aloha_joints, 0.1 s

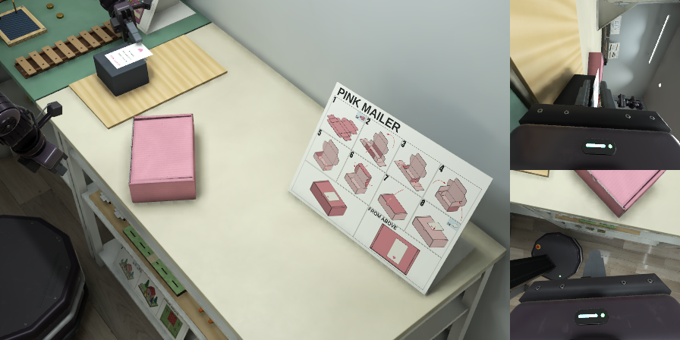R joints 81 65 -105 121 -48 -12 78, 411 -167 963, 19 33 -93, 87 -50 0, 0. L joints 15 58 -54 45 -4 78 126, 455 421 885, 54 -83 -15, 2 -16 99, 19. Torso joints 846. Base. Camera 953 -1195 2090, -7 69 -73, 100 9 0
[0.263, 1.005, -0.936, 0.782, -0.073, 1.367, 2.196, 0.17, 1.407, 1.142, -1.840, 2.110, -0.845, -0.208, 1.361, 0.00, 0.846, 0.000, 0.000, 0.000]

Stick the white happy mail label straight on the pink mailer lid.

[0.267, 1.001, -0.939, 0.787, -0.075, 1.357, 2.195, 0.11, 1.407, 1.142, -1.840, 2.109, -0.845, -0.208, 1.361, 0.00, 0.846, 0.000, 0.000, 0.000]
